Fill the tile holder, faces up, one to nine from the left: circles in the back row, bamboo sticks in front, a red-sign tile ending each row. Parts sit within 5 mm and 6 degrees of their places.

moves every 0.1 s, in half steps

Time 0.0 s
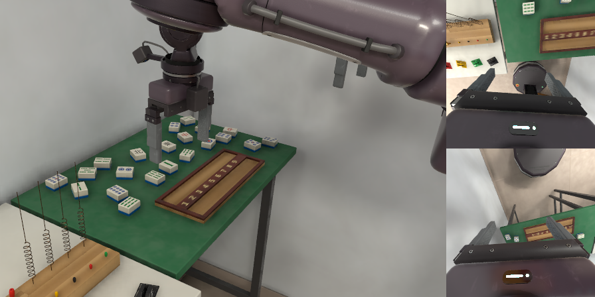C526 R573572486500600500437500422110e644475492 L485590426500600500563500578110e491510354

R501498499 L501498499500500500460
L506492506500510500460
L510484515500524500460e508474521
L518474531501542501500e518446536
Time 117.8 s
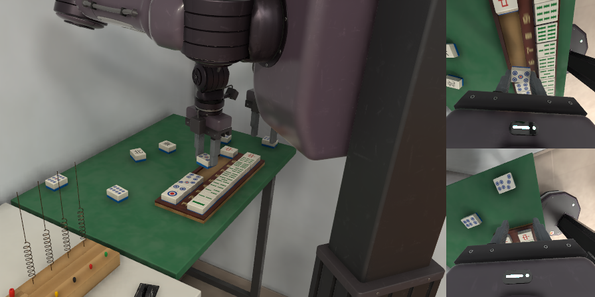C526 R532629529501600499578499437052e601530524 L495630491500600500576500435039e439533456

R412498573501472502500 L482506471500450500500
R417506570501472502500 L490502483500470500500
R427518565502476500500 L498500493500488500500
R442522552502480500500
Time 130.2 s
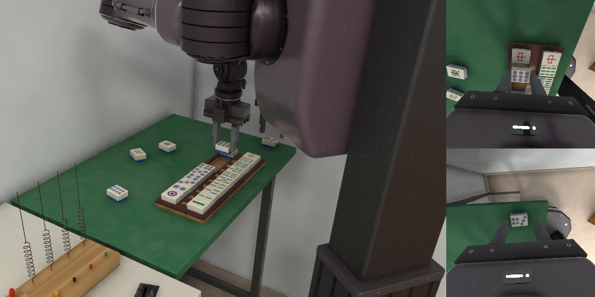C526 R543634546500600500589500455052e608536524 L507631514500600499587500451039e455535471

hold
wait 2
R497498497 L497500495
hold
L497500497
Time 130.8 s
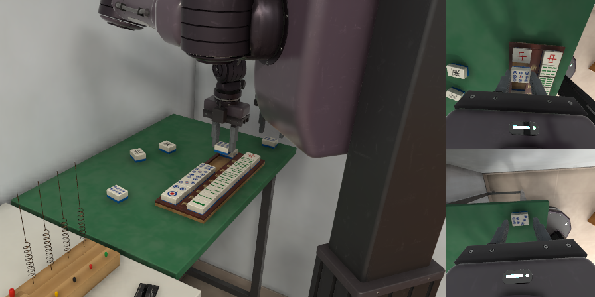C526 R542634546500600500589500455052e607536524 L507631514500600500587500451039e454535470

hold
hold
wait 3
R497508495 L502504499
R495518495 L502514500502500500500
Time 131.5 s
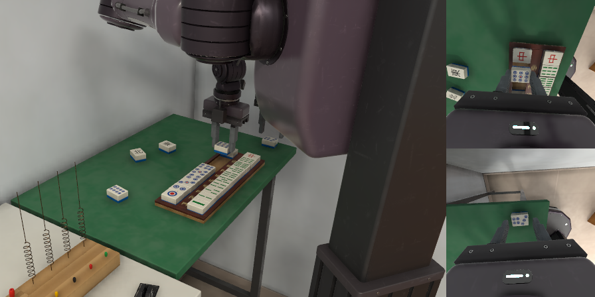C526 R542635546500600500589500455052e607536524 L507632514500600500587500451039e455535470

R497522495 L500524500
R500522498 L500530498
R500518498 L502524500
R501512496 L503512505
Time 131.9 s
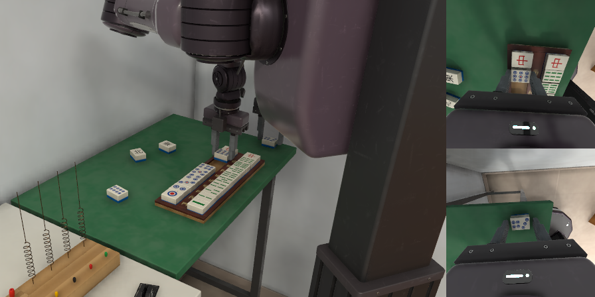C526 R542640546500600500589500455052e605539524 L507638515500600500587500451039e456539471

L503504503
hold
hold
hold
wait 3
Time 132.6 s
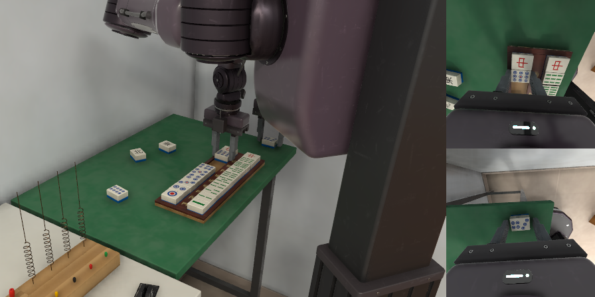C526 R542640546500600500589500455052e605539524 L507638515500600500587500451039e457539471

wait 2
R502498500500500500478 L502500499500500498514
L502500499500500498513
R500500498
hold
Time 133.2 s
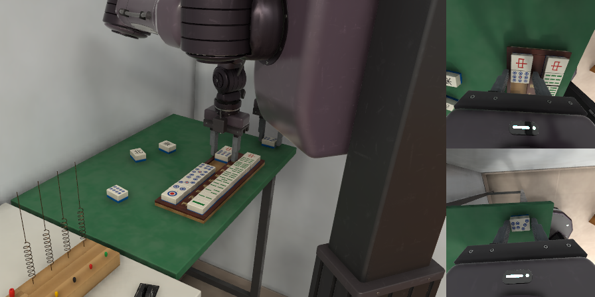C526 R542640546500600500589500455045e605539524 L508638515501600500587500452051e456539471

L499498498
hold
R501484496 L499486498
R500458498 L499466498
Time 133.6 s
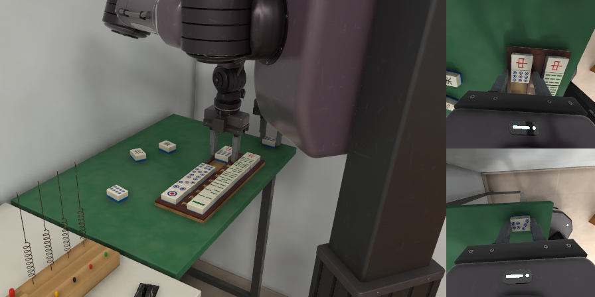C526 R542640546500600500589500455039e606539524 L508638515500600500587500451052e456539471

R495448495500490500500 L494456492
R488458483500470500500 L480460481
R474470471500446500500 L462472468500502500500
R463480458500424498500e462474503 L445486454500504500500
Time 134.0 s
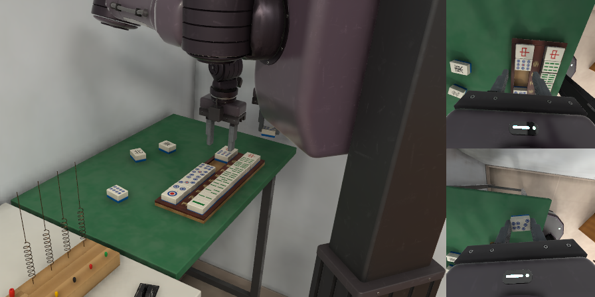C526 R539630543499600500597501477039e605533524 L503629512500600500587500451052e450534467

R455488450500408498500e452474501 L435494447500506500500e444486449
R451492447500398500500e451478498 L428498441500506500500e445486446
R450496445500394502500 L428498439500506500500e446492435
R452500445500392500500 L429500437500506500500e449494432
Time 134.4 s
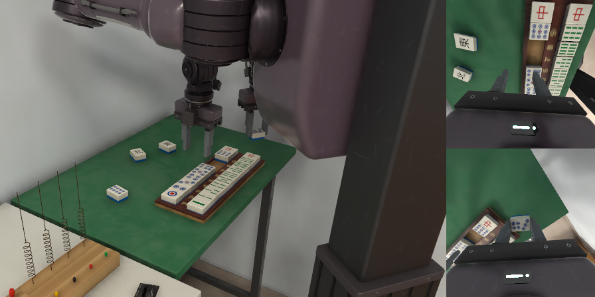C526 R528629532500600500586500551039e595528524 L488629499500600501585500447052e437532453

R453500447500392500500 L430500440500506502500
R451498447500392502500 L428500439500506502500
R454498446500392500500 L428498439500506500500
R453498446500392500500 L430498440500506500500
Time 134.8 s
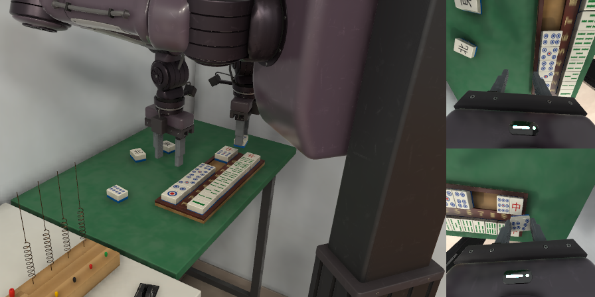C526 R518629520500600500519500598039e582523521 L472629486500600501582500443052e427531434

R452500445500392500500 L430500440500506500500
R453502447500394502500 L430502440
R457504448500398502500e440480469 L434508443498504501500
R461506456500408500500e439482465 L440518450500506502500
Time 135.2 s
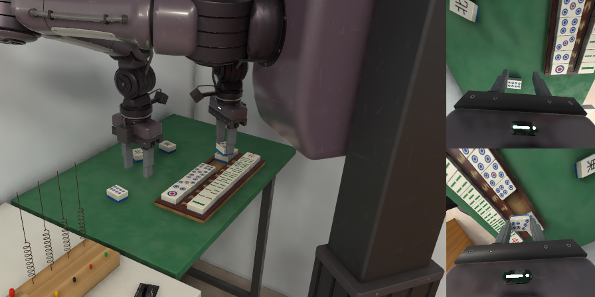C526 R506630508500600500441500581039e569519515 L456630473500600500580500440052e423531414

R470508464500426500500 L452520460
R479506474500448502500 L468516470500502500500
R489502485500468502500e485508492 L483508484
L496502493
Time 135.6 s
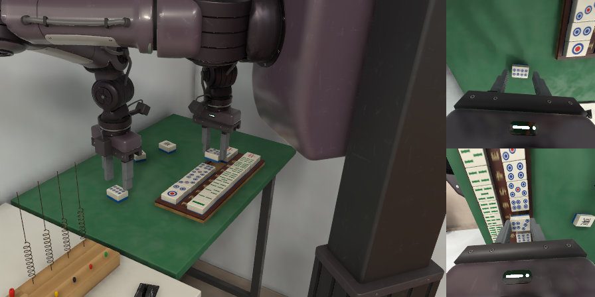C526 R501631502500600500413500549039e562517511 L447634466501600501578500438052e423532404

R502500499500498500500
hold
hold
hold
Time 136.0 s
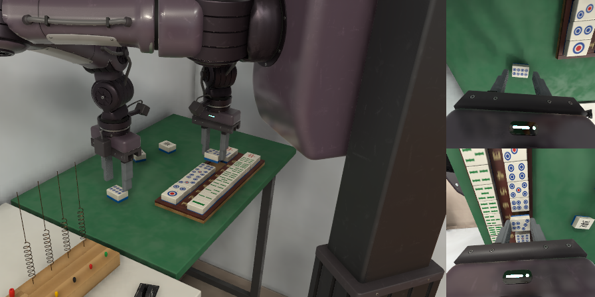C526 R501631502500600500412500548039e562518511 L447634466500600501579500438052e423532404

hold
hold
R504498499 L506498501
hold
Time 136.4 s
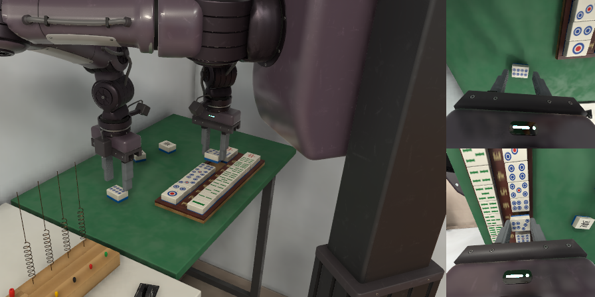C526 R501631502500600500412500548039e562518511 L447634466500600501579500438052e423532404

hold
hold
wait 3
R500506498 L500508498
R499514498e494524501 L499518496
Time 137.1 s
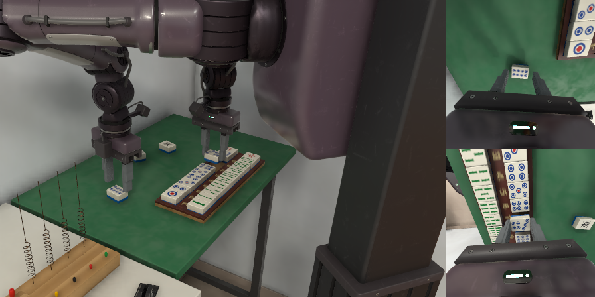C526 R501633502500600500412500548039e561518511 L447635466500600500579500438052e423533404

R499524498e495538503 L499522498
R500530500e494536501 L502520500
R501524496e492524498 L504516499
R499512494 L502510499
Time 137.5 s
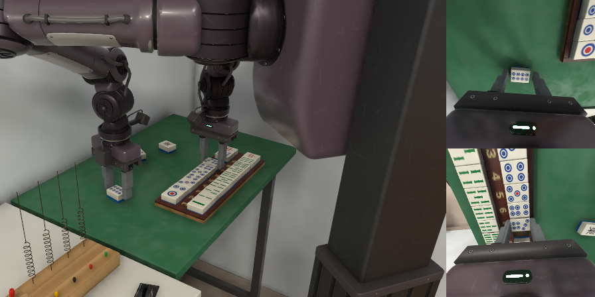C526 R500638501500600500412500548039e561525511 L447640466500600500579500438052e423533406

L502504499
hold
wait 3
R501500496500500500514 L502498499500500500478
R501500496500500500513
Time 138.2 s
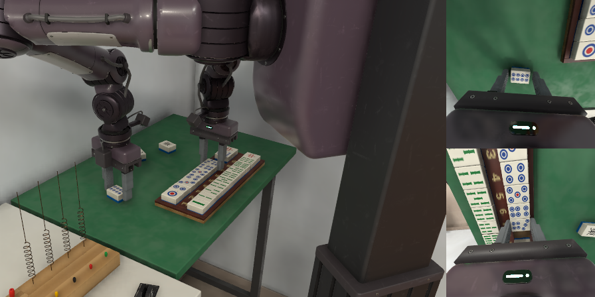C526 R500638501500600500412500548039e560525511 L447640466500600501579500438052e423534406

hold
hold
hold
hold
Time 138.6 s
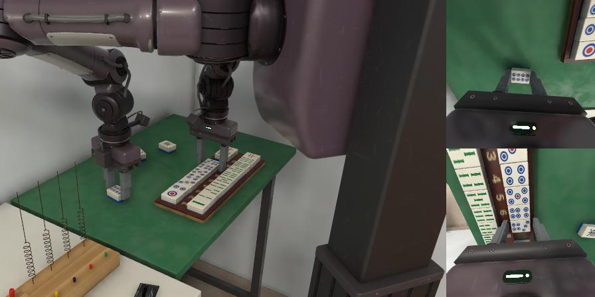C526 R500639501500600500412500548052e560525511 L447640466501600501579500438039e423534406

hold
hold
R504486499 L502484499
R504466499 L500458498
R514456495500504500500 L511444505
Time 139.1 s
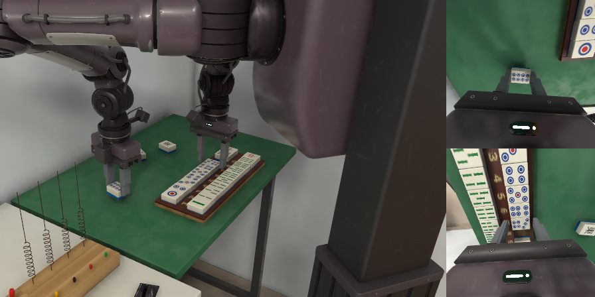C526 R500637501500600500412500548052e561523511 L447638466501600501578500438039e423533404

R530458489500514500500 L529448517
R554470482500526500500 L549464535500496502500e498488559
R575486477500538500500 L572484552498494501500e502490595
R591498471500546500500 L585496564500494500500e512496614
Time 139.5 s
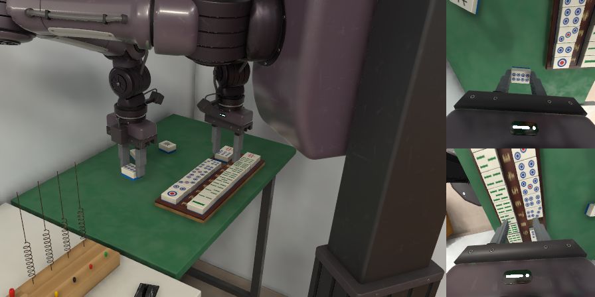C526 R508629498500600500420500561052e571519516 L455629471500600501580501440039e423530416

R599500466500552500500 L593500566500492500500e525498619
R597498464500550500500 L595498568500492500500
R589498466500544500500 L597496569500492498500
R572500474500536500500 L597498567502492499500
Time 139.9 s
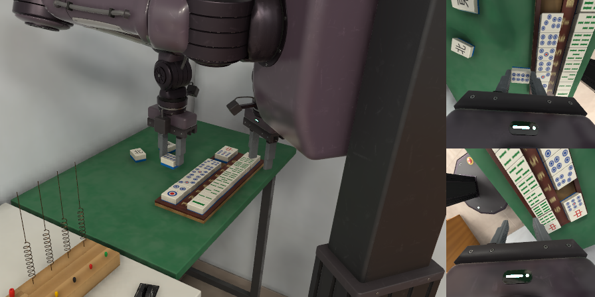C526 R529629491500600500448500586052e586521522 L475629487500600500583500444039e430531441

R552500482500526500500 L595498568502492500500e562510601
R530500489498516500500 L591502565500494500500e570506595
R514500495 L582508559500494500500
L567510547
